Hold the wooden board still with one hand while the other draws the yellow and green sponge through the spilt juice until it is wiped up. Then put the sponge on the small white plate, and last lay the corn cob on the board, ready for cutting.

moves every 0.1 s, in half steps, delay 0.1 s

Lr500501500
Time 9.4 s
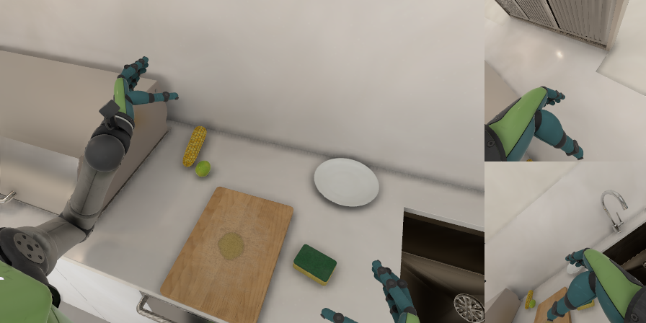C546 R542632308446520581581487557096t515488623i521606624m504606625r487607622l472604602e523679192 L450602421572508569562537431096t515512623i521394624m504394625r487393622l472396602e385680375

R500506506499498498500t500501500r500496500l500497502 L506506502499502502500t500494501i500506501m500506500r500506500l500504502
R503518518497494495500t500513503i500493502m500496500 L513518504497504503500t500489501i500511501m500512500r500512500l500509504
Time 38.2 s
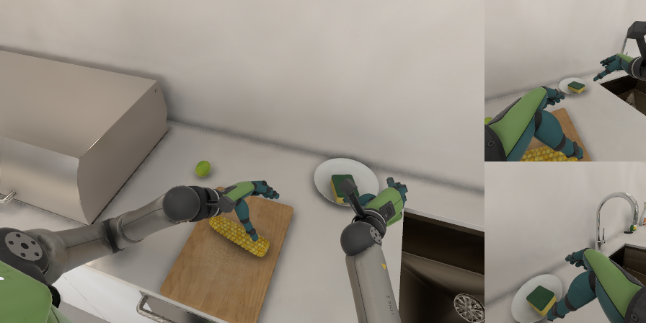C546 R574659381498561579594474523096t515488623i521605625m504606625r487607622l473601604e545645252 L511662366558581487456517412096t515512623i521395624m504394625r488393622l473399604e409686370

L516486496500496500500
hold
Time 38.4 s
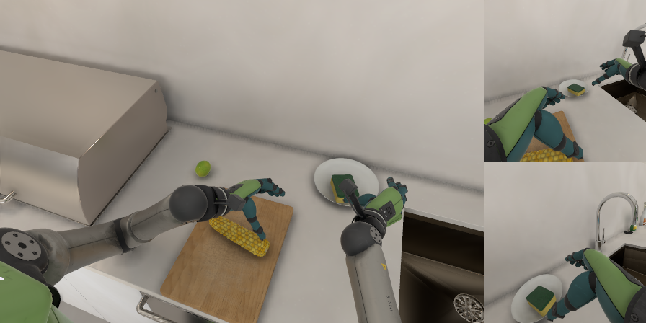C546 R574659381498561579594474523096t515488623i521605625m504606625r487607622l473601604e545645252 L513659365558581489459517411096t515512623i521395624m504394625r488393622l473399604e416685370

hold
hold
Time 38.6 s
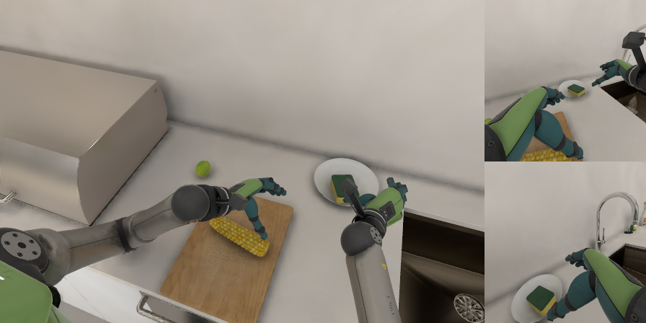C546 R574659381498561579594474523096t515488623i521605625m504606625r487607622l473601604e546645252 L514659365558581489459517410096t515512623i521395624m504394625r488393622l473399604e418685370

hold
hold
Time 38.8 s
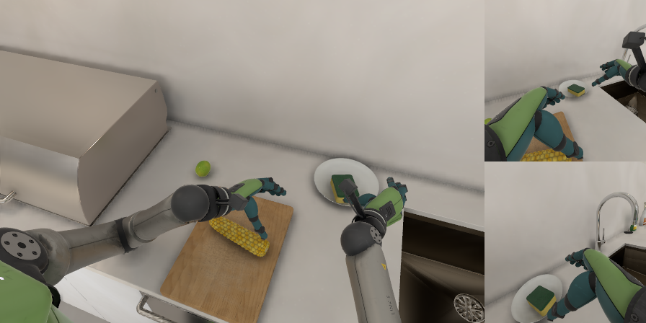C546 R574659381497561579594474523096t515488623i521605625m504606625r487607622l473601604e545645252 L514659365558581489459517410096t515512623i521395624m504394625r488393622l473399604e418685370

hold
hold
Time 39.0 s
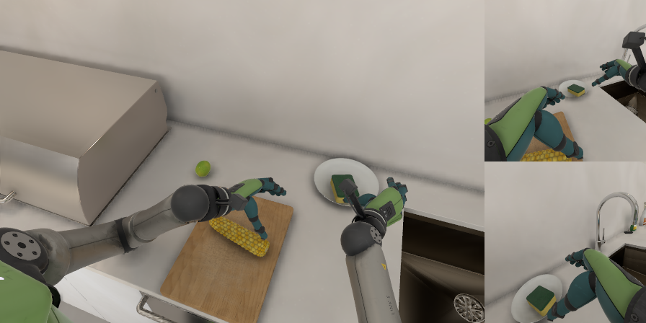C546 R574659381497561579594474523096t515488623i521605625m504606625r487607622l473601604e546645252 L514659365558581489459517410096t515512623i521395624m504394625r488393622l473399604e418685370

hold
hold
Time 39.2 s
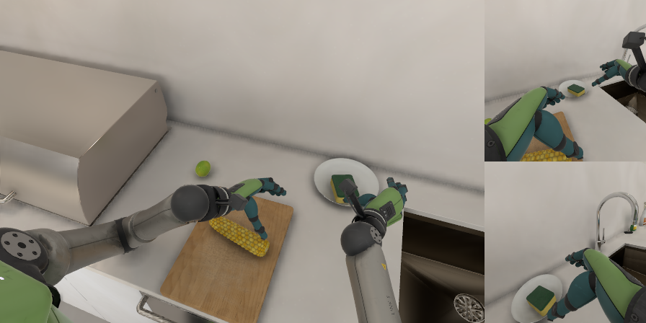C546 R574659381497561579594474523096t515488623i521605625m504606625r487607622l473601604e546645252 L514659365558581489459517410096t515512623i521395624m504394625r488393622l473398604e418685370

hold
hold
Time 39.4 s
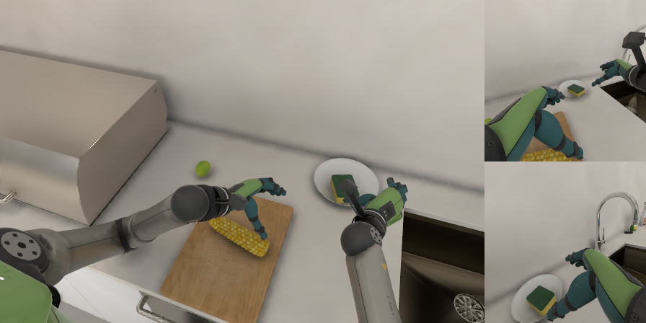C546 R574659381497561579594474523096t515488623i521605625m504606625r487607622l473601604e546645252 L514659365558581489459517410096t515512623i521395624m504394625r488393622l473398604e418685370

hold
hold
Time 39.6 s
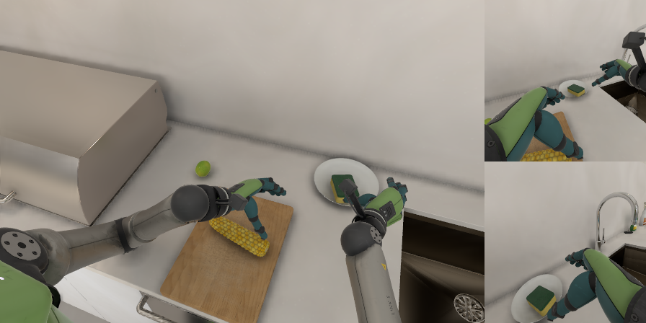C546 R574659381497561579594474523096t515488623i521605625m504606625r487607622l473601604e546645252 L514659365558581489459517410096t515512623i521395624m504394625r488393622l473398604e418685370

hold
hold
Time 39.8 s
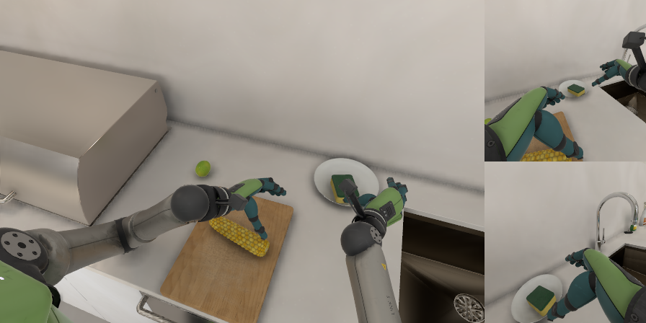C546 R574659381497561579594474523096t515488623i521605625m504606625r487607622l473601604e546645252 L514659365558581489459517410096t515512623i521395624m504394625r488393622l473398604e418685370

hold
hold
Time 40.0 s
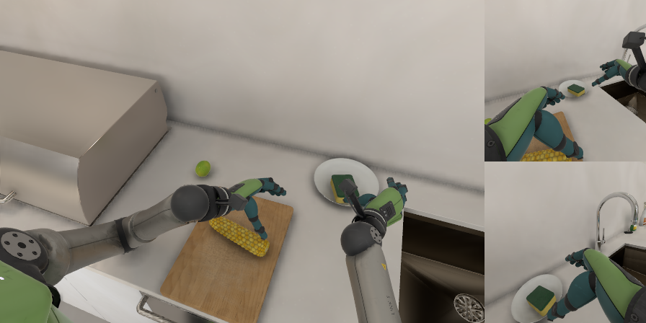C546 R574659381497561579594474523096t515488623i521605625m504606625r487607622l473601604e546645252 L514659365558581489459517410096t515512623i521395624m504394625r488393622l473398604e418685370

hold
hold
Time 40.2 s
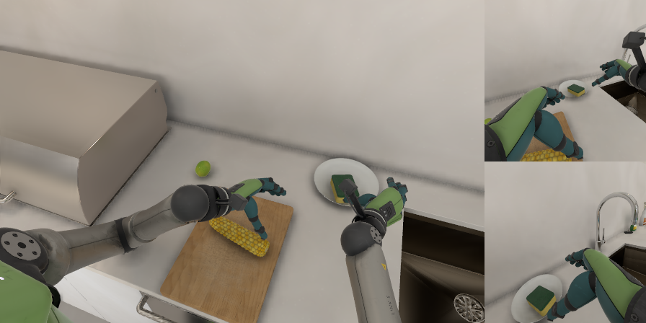C546 R574659381497561579594474523096t515488623i521605625m504606625r487607622l473601604e546645252 L514659365558581489459517410096t515512623i521395624m504394625r488393622l473398603e418685370

hold
hold
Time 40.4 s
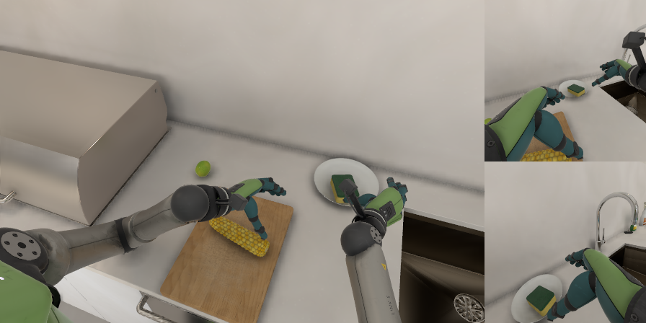C546 R574659381497561579594474523096t515488623i521605625m504606625r487607622l473601604e546645252 L514659365558581489459517410096t515512623i521395624m504394625r488393622l473398603e418685370

hold
hold
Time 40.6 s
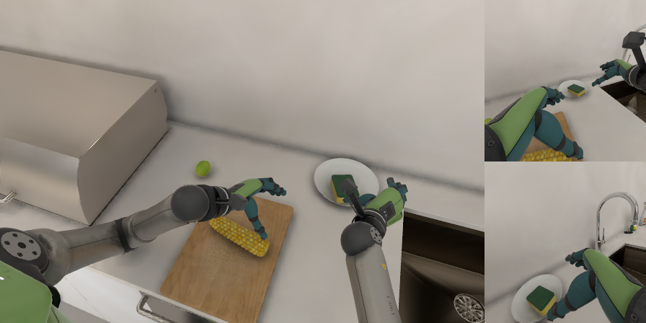C546 R574659381497561579594474523096t515488623i521605625m504606625r487607622l473601604e546645252 L514659365558581489459517410096t515512623i521395624m504394625r488393622l473398603e418685370

hold
hold
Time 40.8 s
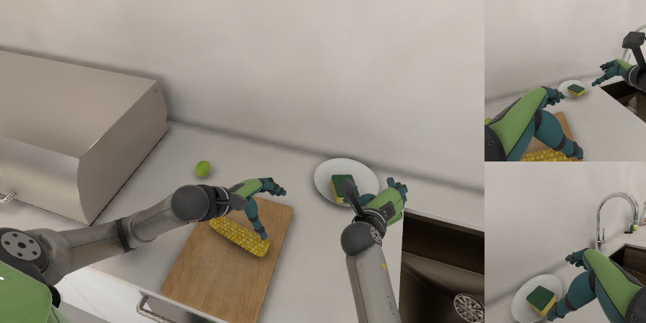C546 R574659381497561579594474523096t515488623i521605625m504606625r487607622l473601604e546645252 L514659365558581489459517410096t515512623i521395624m504394625r488393622l473398603e418685370

hold
hold
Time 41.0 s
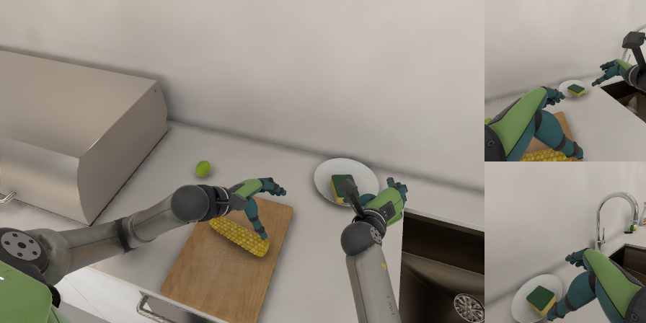C546 R574659381497561579594474523096t515488623i521605625m504606625r487607622l473601604e545645252 L514659365558581489459517410096t515512623i521395624m504394625r488393622l473398603e418685370

hold
hold
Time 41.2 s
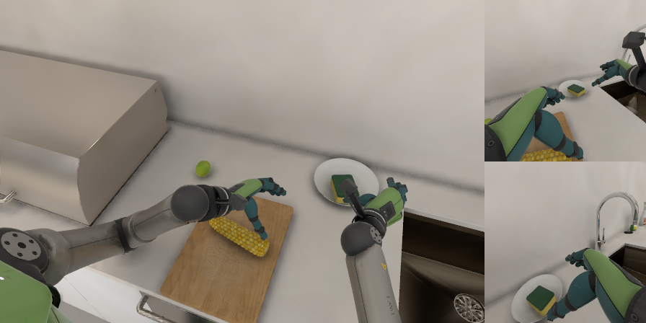C546 R574659381497561579594474523096t515488623i521605625m504606625r487607622l473601604e545645252 L514659365558581489459517410096t515512623i521395624m504394625r488393622l473398603e418685370

hold
hold
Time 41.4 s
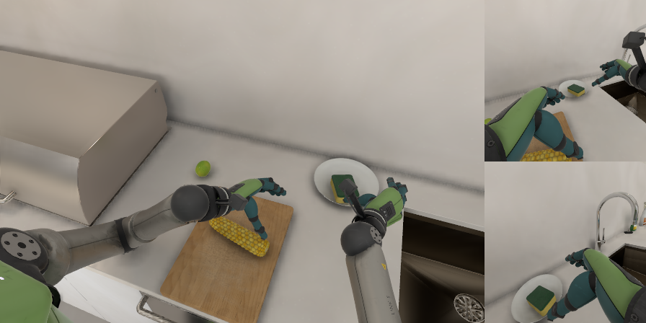C546 R574659381497561579594474523096t515488623i521605625m504606625r487607622l473601604e545645252 L514659365558581489459517410096t515512623i521395624m504394625r488393622l473397603e418685370

hold
hold
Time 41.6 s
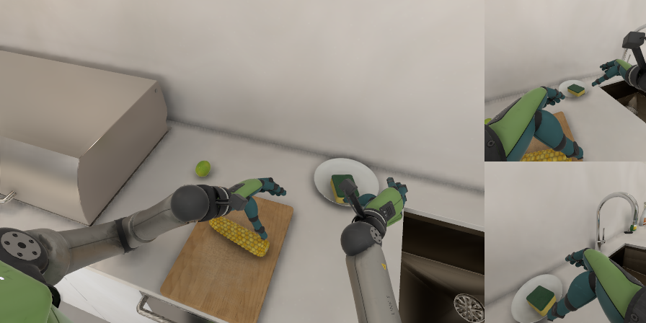C546 R574659381497561579594474523096t515488623i521605625m504606625r487607622l473601604e545645252 L514659365558581489459517410096t515512623i521395624m504394625r488393622l472397603e418685370

hold
hold
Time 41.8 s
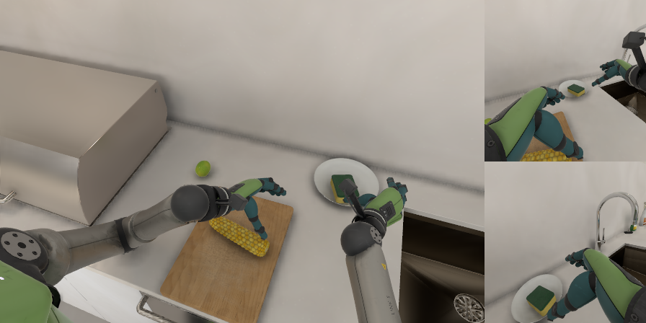C546 R574659381497561579594474523096t515488623i521605625m504606625r487607622l473601604e545645252 L514659365558581489459517410096t515512623i521395624m504394625r488393622l472397603e418685370

hold
hold
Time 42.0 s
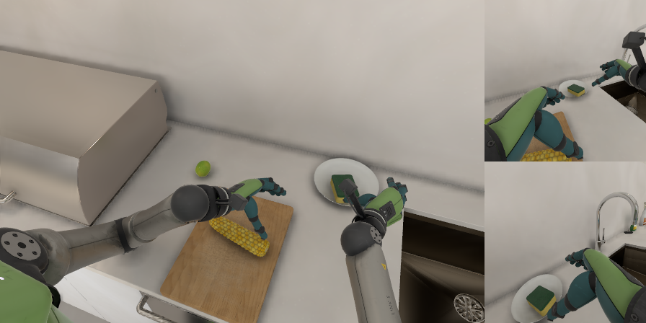C546 R574659381497561579594474523096t515488623i521605625m504606625r487607622l473601604e546645252 L514659365558581489459517410096t515512623i521395624m504394625r488393622l472397603e418685370

hold
hold
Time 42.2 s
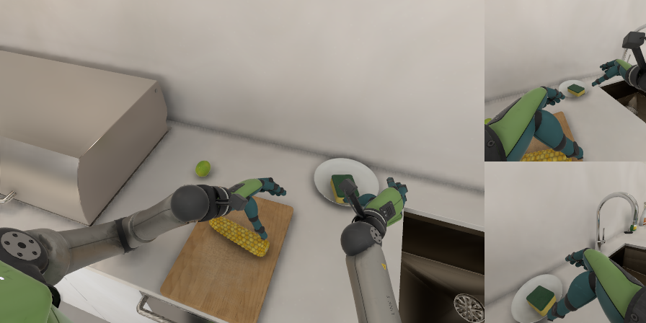C546 R574659381497561579594474523096t515488623i521605625m504606625r487607622l473601604e546645252 L514659365558581489459517410096t515512623i521395624m504394625r488393622l472397603e418685370

hold
hold
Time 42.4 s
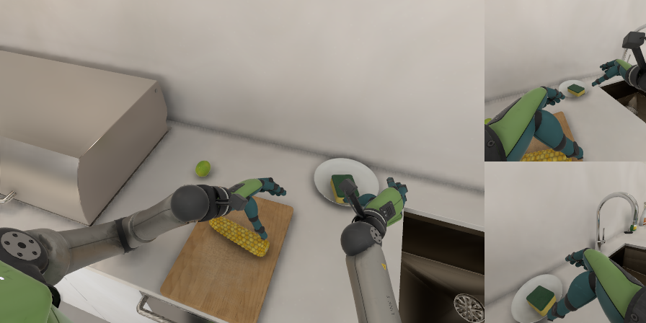C546 R574659381497561579594474523096t515488623i521605625m504606625r487607622l473601604e546645252 L514659365558581489459517410096t515512623i521395624m504394625r488393622l472397603e418685370

hold
hold
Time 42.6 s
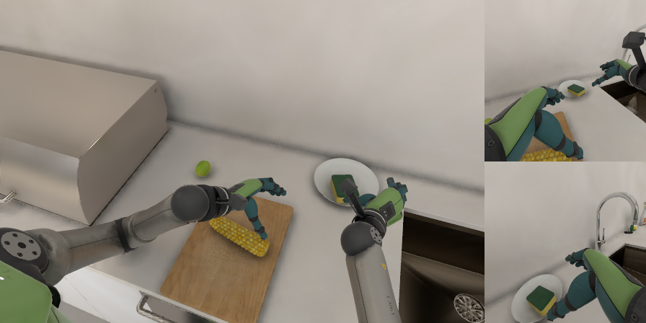C546 R574659381497561579594474523096t515488623i521605625m504606625r487607622l473601604e546645252 L514659365558581489459517410096t515512623i521395624m504394625r488393622l472397603e418685370

hold
hold
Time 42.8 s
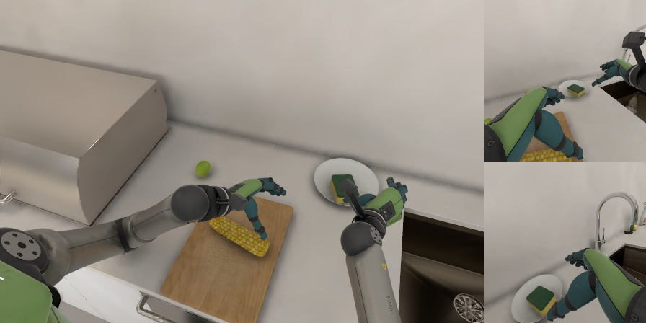C546 R574659381497561579594474523096t515488623i521605625m504606625r487607622l473601604e546645252 L514659365558581489459517410096t515512623i521395624m504394625r488393622l472397603e418685370

hold
hold
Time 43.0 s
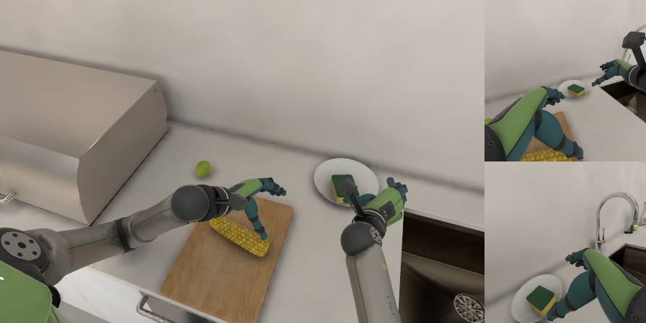C546 R574659381497561579594474523096t515488623i521605625m504606625r487607622l473601604e546645252 L514659365558581489459517410096t515512623i521395624m504394625r488393622l472397603e418685370

hold
hold
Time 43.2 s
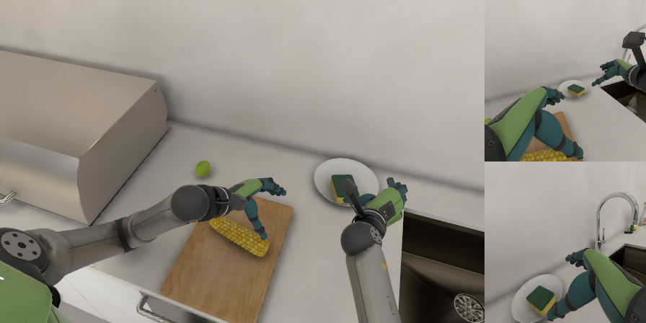C546 R574659381497561579594474523096t515488623i521605625m504606625r487607622l473601604e546645252 L514659365558581489459517410096t515512623i521395624m504394625r488393622l472397603e418685370

hold
hold
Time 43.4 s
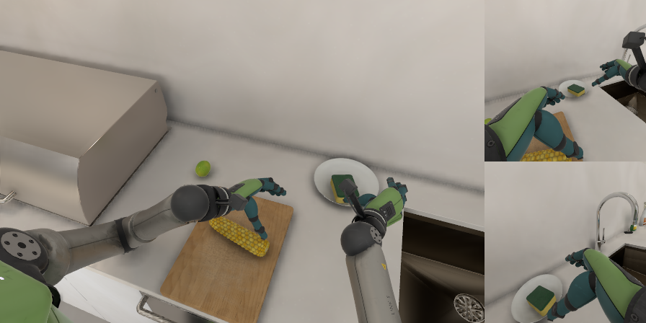C546 R574659381497561579594474523096t515488623i521605625m504606625r487607622l473601604e546645252 L514659365558581489459517410096t515512623i521395624m504394625r488393622l472397603e418685370

hold
hold
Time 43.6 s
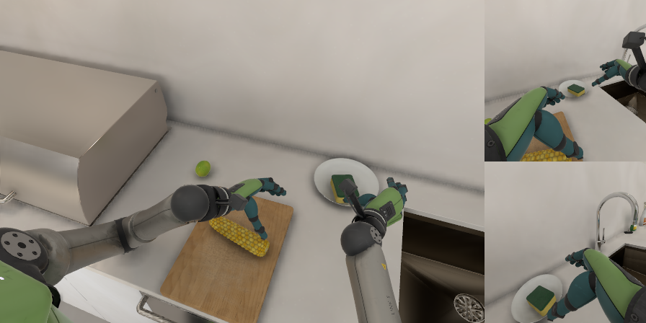C546 R574659381497561579594474523096t515488623i521605625m504606625r487607622l473601604e546645252 L514659365558581489459517410096t515512623i521395624m504394625r488393622l472397603e418685370

hold
hold
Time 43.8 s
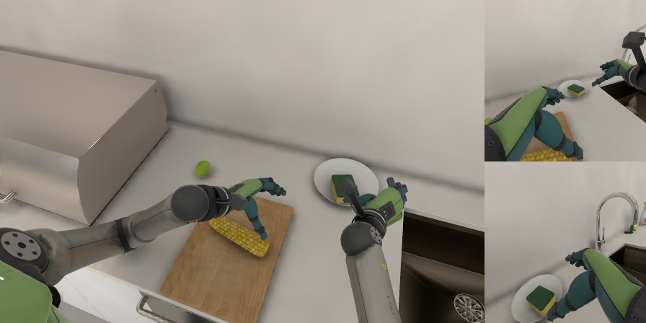C546 R574659381497561579594474523096t515488623i521605625m504606625r487607622l473601604e546645252 L514659365558581489459517410096t515512623i521395624m504394625r488393622l472397603e418685370

done
